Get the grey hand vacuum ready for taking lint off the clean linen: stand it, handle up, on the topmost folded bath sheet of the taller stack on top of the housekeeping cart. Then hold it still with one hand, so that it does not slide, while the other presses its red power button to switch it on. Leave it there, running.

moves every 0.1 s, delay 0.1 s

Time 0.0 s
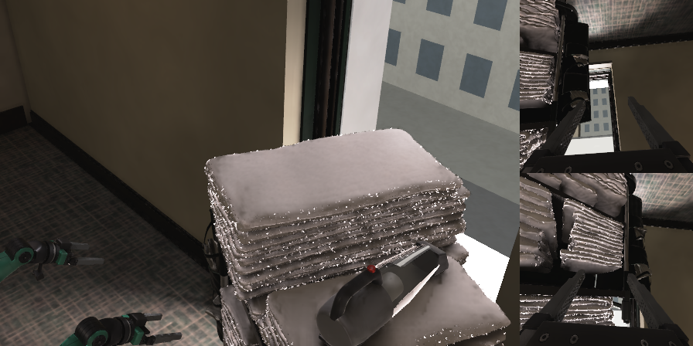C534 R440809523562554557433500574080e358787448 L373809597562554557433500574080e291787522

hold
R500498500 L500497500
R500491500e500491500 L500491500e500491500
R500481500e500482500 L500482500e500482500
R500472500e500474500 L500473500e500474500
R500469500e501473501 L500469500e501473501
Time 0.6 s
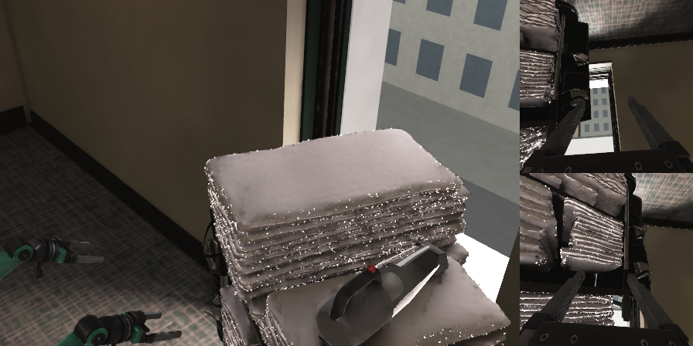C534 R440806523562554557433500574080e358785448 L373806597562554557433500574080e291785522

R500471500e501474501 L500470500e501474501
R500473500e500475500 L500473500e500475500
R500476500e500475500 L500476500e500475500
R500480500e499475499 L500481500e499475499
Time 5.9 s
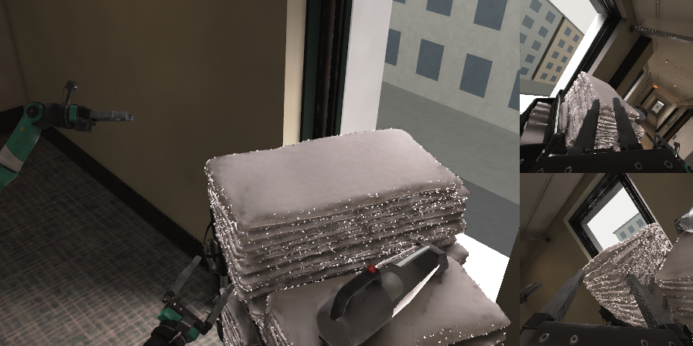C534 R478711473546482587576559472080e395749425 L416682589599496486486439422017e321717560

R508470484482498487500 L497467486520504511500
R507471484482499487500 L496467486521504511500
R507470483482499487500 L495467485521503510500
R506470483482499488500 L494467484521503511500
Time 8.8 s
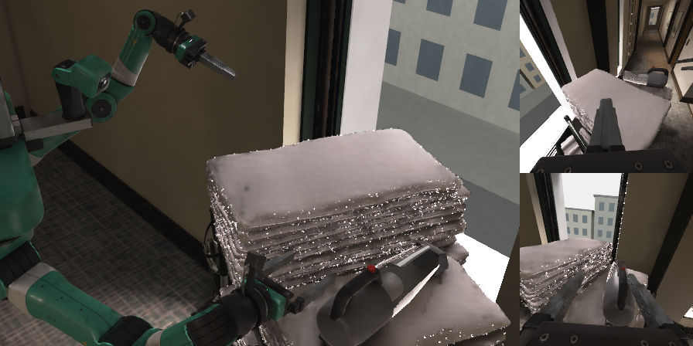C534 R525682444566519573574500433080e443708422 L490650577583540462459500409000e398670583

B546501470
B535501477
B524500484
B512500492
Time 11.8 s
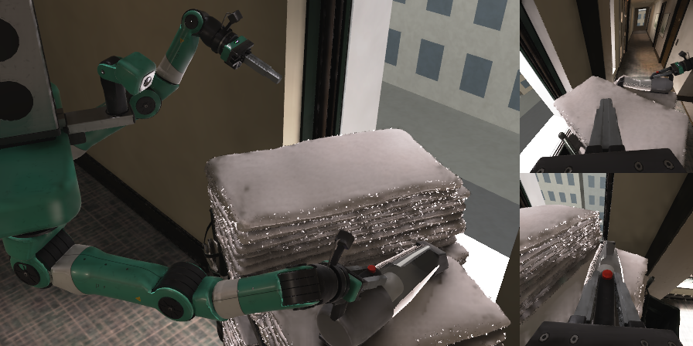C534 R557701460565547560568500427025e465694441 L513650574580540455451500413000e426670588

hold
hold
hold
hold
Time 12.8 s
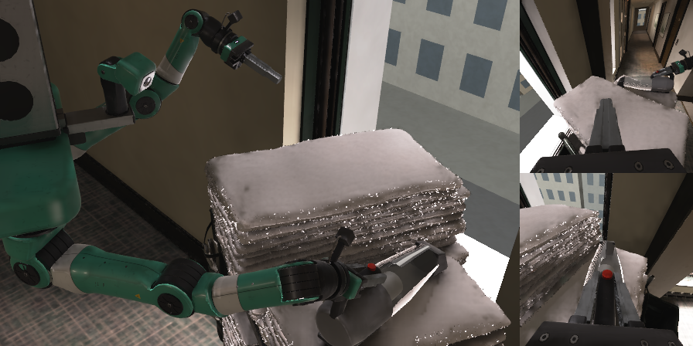C534 R557699460564549559567500426025e465690442 L513651574580540455451500413000e426670588

R497437492503508495500
R496436493504508495500
R496437492503509495500
R497446493503508496500
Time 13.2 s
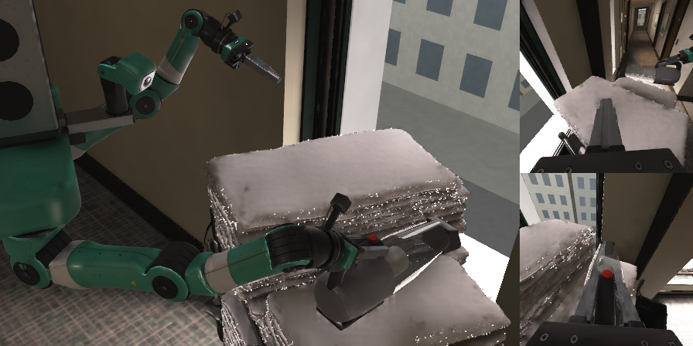C534 R555678458571546554560500420025e463680442 L513650574580540455451500413000e426670588

R498456494503506496500
R499472496502504497500
hold
hold
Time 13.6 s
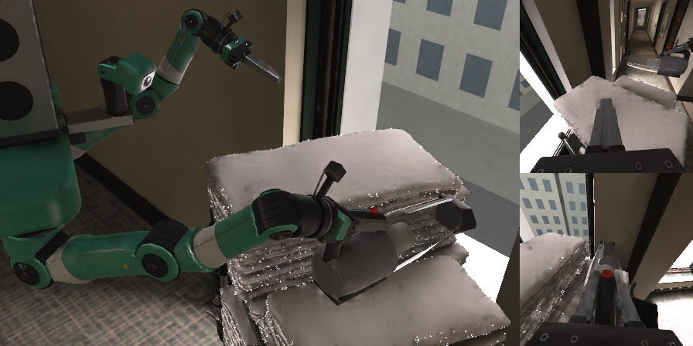C534 R554663456576543548553500416025e460669443 L513650574580540455451500413000e426670588

hold
R501497500502499497500
hold
R501497499502500497500
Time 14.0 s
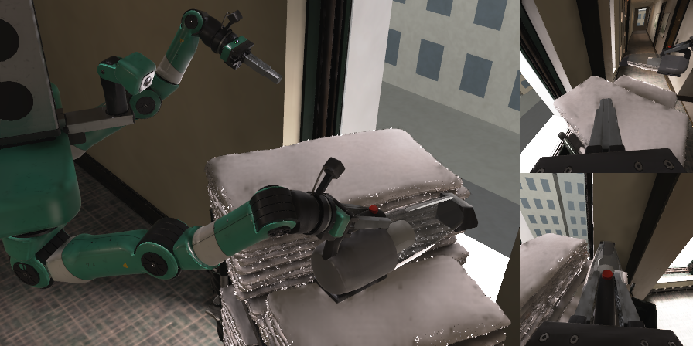C534 R554662456577543548553500415025e460669443 L513651574580540455451500413000e426670588

hold
hold
hold
hold
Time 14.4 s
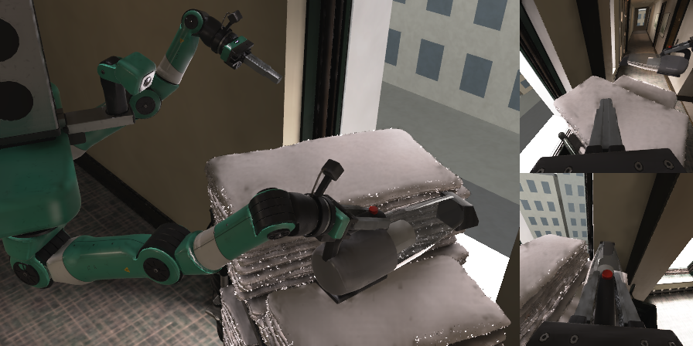C534 R554662455577541548553500415025e461672442 L513651574580540455451500413000e426670588

hold
R497496511501499498500
R491496525501498498500
R484496543501496498500
R479497554502495497500
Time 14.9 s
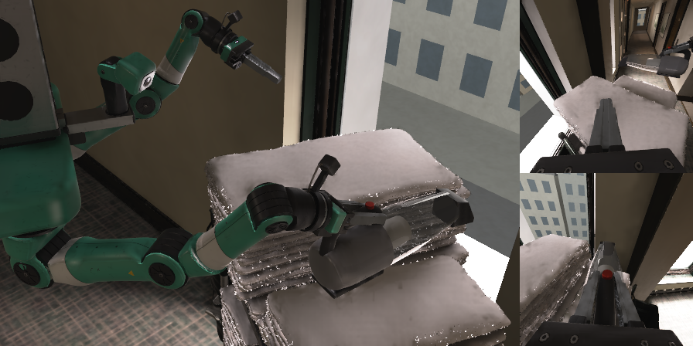C534 R552662460577542549554500416025e462675443 L513651574580540455451500413000e426670588

R476497561502494497500 L501499495500501500500
R475497564502494498500 L501499490
R475497564501494498500 L501499484500502500500
R475497563501495498500 L501499481501503501500
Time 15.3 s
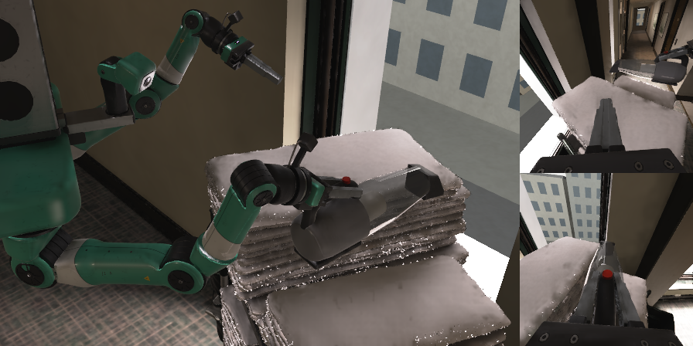C534 R544662481574541553558500419025e467687452 L513650572579540454450500413000e426669588

R475497563501495498500 L502500479501503501500
R474497563501494498500 L502499479500503501500
R474497563501494498500 L501499479500502500500
R474497563502495498500 L500498481500502500500
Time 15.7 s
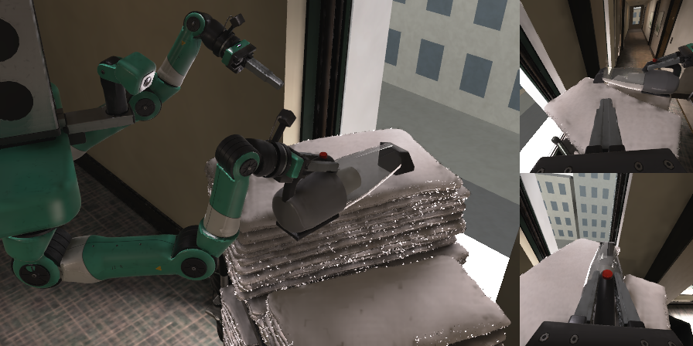C534 R535662503571541557563499422025e470692465 L513650565577541452447500415000e427669584

R475497562502496499500 L500499482500502500500
R476497561502496499500 L500499484500502500500
R477498557501496499500 L500499485500502500500
R479498551 L500499486500502500500
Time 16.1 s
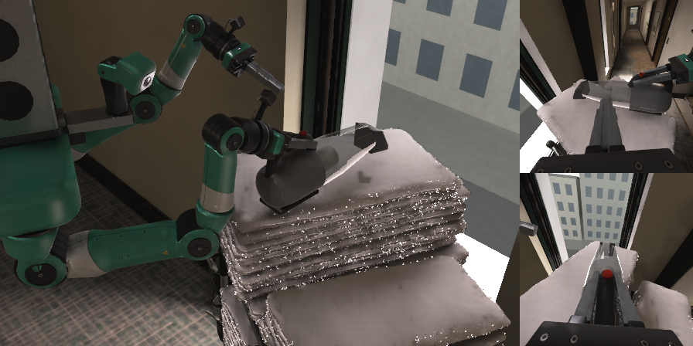C534 R526662525569541560566500425025e469694482 L513650558576541450445500416000e428669581

R482502543500498499500 L500499488500502501500
R486506534500499500500 L500499489
R491512521499499502500 L500499489501502500500
R496516509499499502500 L500500489
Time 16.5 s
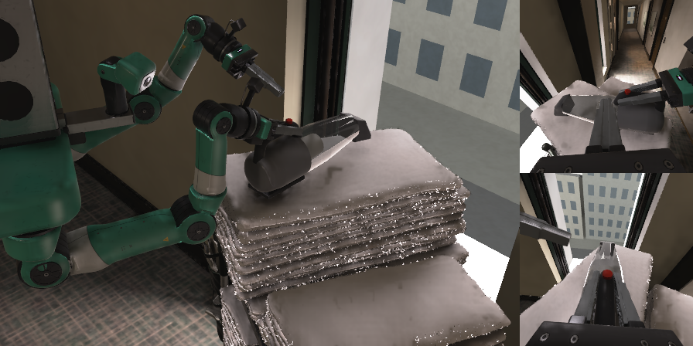C534 R520665541567543560567499426025e464695497 L513650553575542449443500418000e428668578

R499516501 L500500492
R500512499500500500500 L500500494
R500505500 L500499497
R501505500
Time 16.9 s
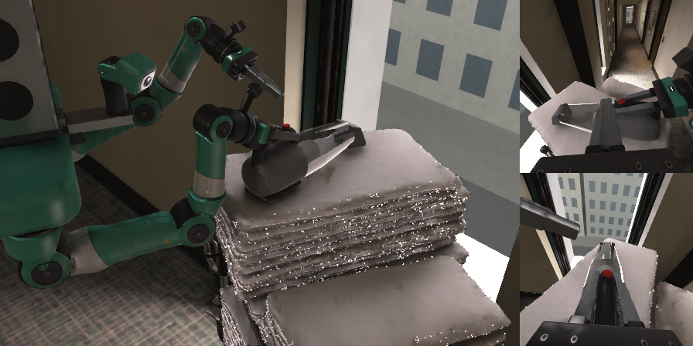C534 R519669541566545560568499426025e464698497 L513650551574542448443500418000e429669577

hold
hold
hold
L503505489501500502500
L507510478502500504500
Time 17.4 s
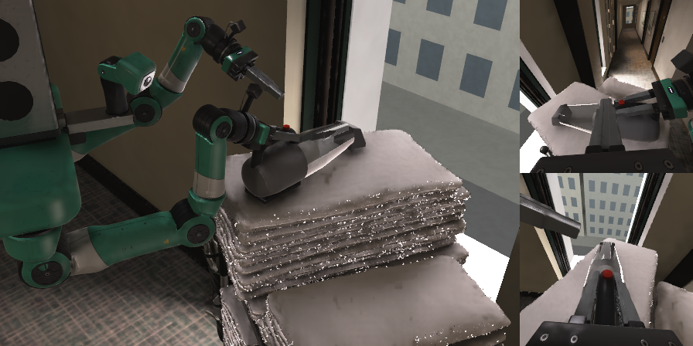C534 R519669541566545560568499426025e464699498 L513650551574542448443500418000e429669576

L509515469503500505500
L509517470503500505500
L507517477503500504500
L505516484
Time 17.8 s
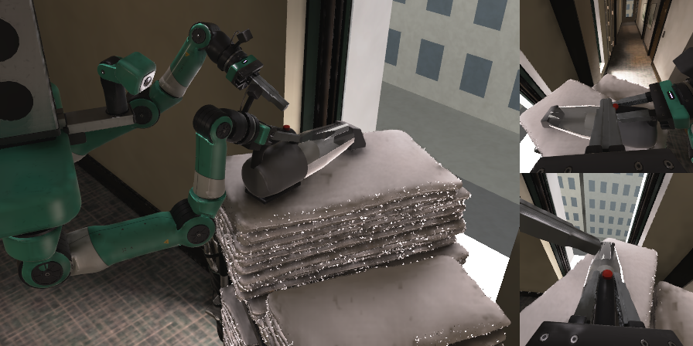C534 R519670541566545560568499426025e464699498 L516655541572548450443500418000e429667568

L502514493501500501500
L501514497
L500513500
L500512500
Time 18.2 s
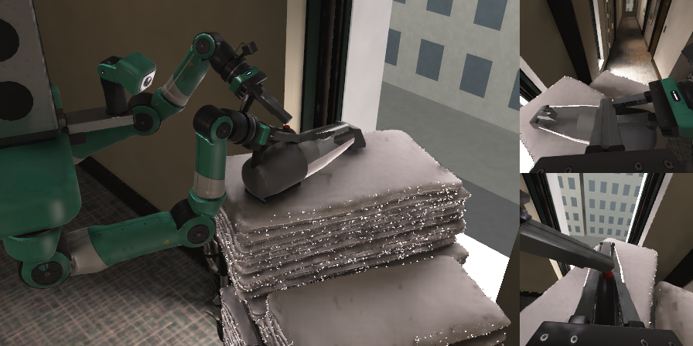C534 R519670541566545560568499426025e464699498 L517660538571550450443500418000e431670567

L500509500
hold
hold
hold
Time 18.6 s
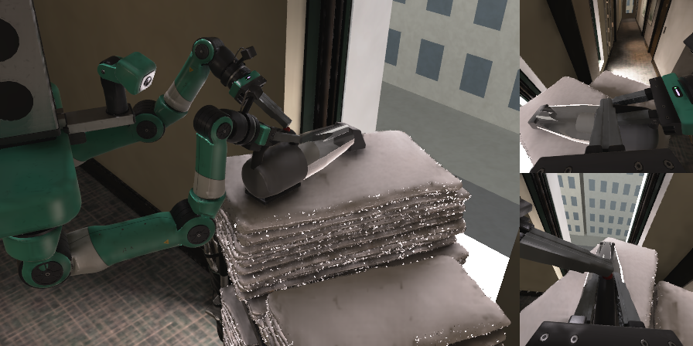C534 R519670541566545560568499426025e464699498 L517661538572549450443500418000e432675567

hold
L498496501500500501500
L496486503499500500500
L490473507497500496500
R501502500500500501539 L485463511495500493500
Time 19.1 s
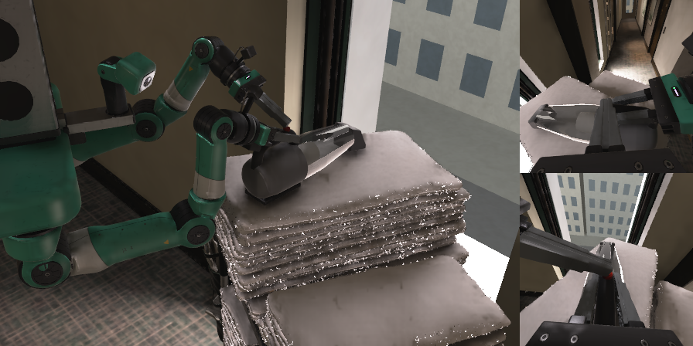C534 R519670541566545560568499426025e464699498 L516660539571549450442500418000e432673568

L480460515493500490500
L477459517492500488540
L475462518491500487540
R499500500501500500540 L474463518491501487540
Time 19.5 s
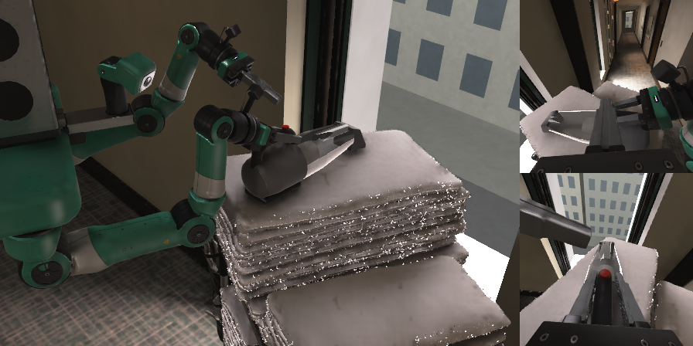C534 R520670541566546560568499426040e464699497 L510647543576537447443500418000e431674573

R495493496503500497500 L477468517492501489540
R491484492507500493500 L481475514494501491540
R486470487511500488500 L488485509496500494540
R484460485513500486500 L494493504498500497535
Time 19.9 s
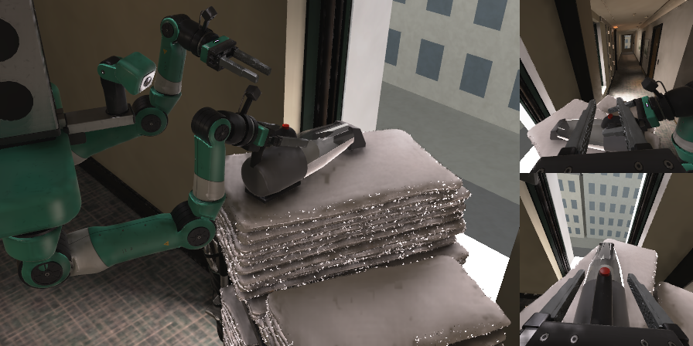C534 R518668540567542561567500426080e465700497 L502635549580521444442500418045e431678580

R483450485514500484500
R485446486514500485500
R487451489512500487500
R491460491510500490500
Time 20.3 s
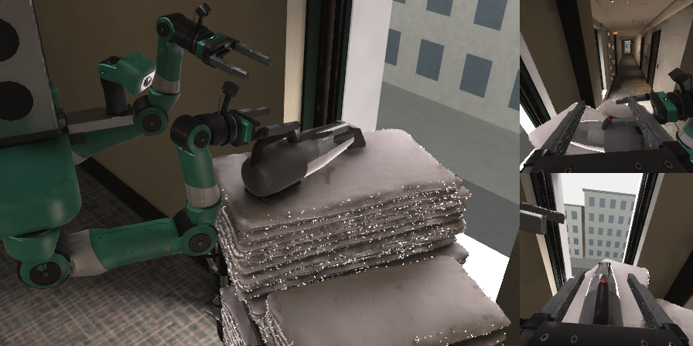C534 R513652535573518566567499426080e466700493 L500633550581518443442500418080e431678581

R494475496506500493500
hold
hold
hold
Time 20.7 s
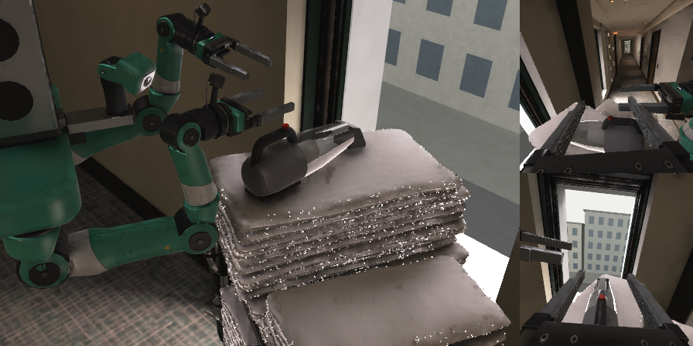C534 R510642533574505567567500426080e467698491 L501633550580518443442500418080e431678581

hold
hold
hold
hold
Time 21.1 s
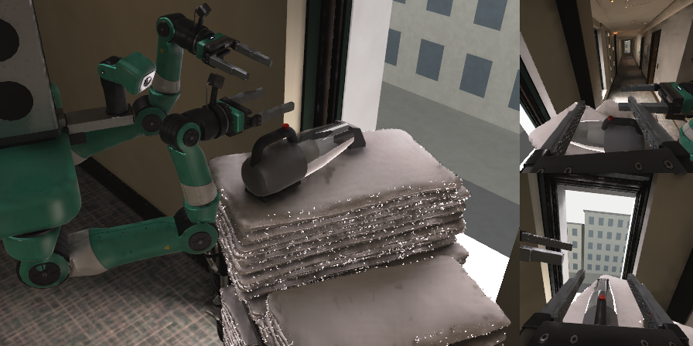C534 R510642533574505567567499426080e466698491 L501633550580518443442500418080e431678581

hold
hold
hold
hold
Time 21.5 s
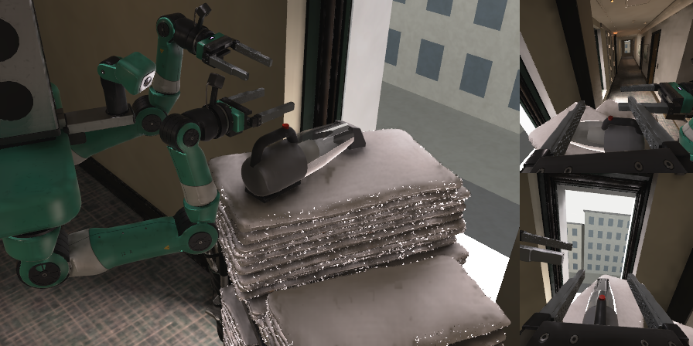C534 R510642533574505567567499426080e466698491 L501633550580518443442500418080e431678581

done
